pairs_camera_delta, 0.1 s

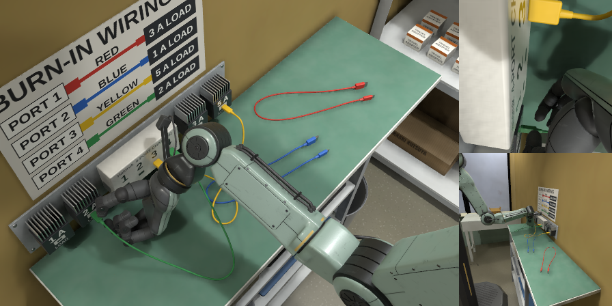R -241 127 937, -94 33 -10, 15 64 75, 8, tips 22 38 129, 24 76 130, 8 53 90, -13 49 79. Base. Camera 928, 0 -57 -82

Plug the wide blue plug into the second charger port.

position x=+22 y=+0 z=+0 rotation rx=+0.0 ry=-0.1 rz=+0.1 grip=-1 thumb thumb_x=+0 thumb_y=+0 thumb_z=+0 index index_x=-1 index_y=+0 index_z=+0 middle middle_x=+0 middle_y=+0 middle_z=+0 ring ring_x=+0 ring_y=+0 ring_z=+0 | base forward=+0 left=+0 turn_left=+0.0
